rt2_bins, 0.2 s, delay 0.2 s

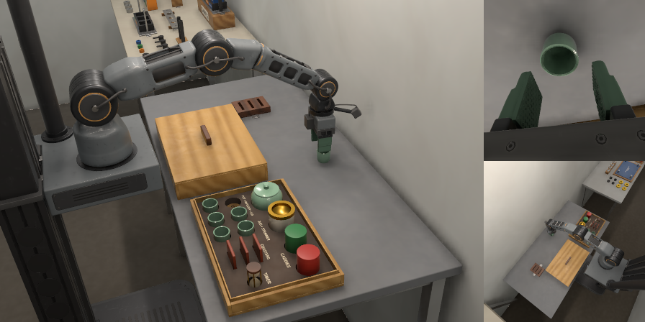R 670 -19 870, -1 0 -100, -14 -99 0, 55. Base. Camera 63 -1280 1725, 23 81 -55, 95 -32 -7

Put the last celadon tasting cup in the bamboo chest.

0 133 129 117 128 128 128 105 128 128 128
